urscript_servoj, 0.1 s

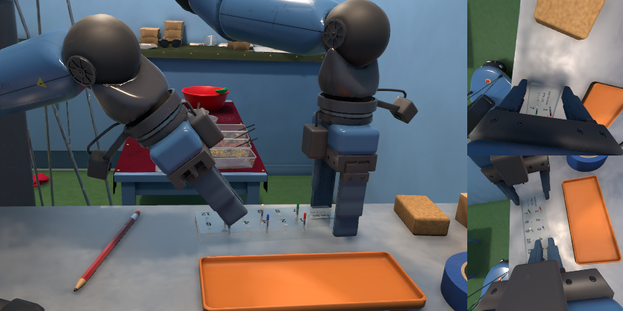R joints -4 6 101 24 -77 -38, 568 -91 42, 44 43 -79, 69 -72 0, 13. L joints -19 47 40 0 -87 -117, 655 19 20, 0 0 -100, 69 -72 0, 70. Torso joints 651. Camera 835 -508 276, -51 80 -32, 83 55 4
servoj([-0.0760, 0.1079, 1.7666, 0.4135, -1.3522, -0.6685]) # right
rq_move(219) # right
servoj([-0.3286, 0.8273, 0.6919, 0.0034, -1.5191, -2.0500]) # left
rq_move(65) # left
set_torso([0.651])

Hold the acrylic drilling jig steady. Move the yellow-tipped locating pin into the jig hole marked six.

servoj([-0.0766, 0.1054, 1.7510, 0.4146, -1.3342, -0.6751]) # right
servoj([-0.3285, 0.8329, 0.6674, 0.0035, -1.5008, -2.0501]) # left
rq_move(174) # left
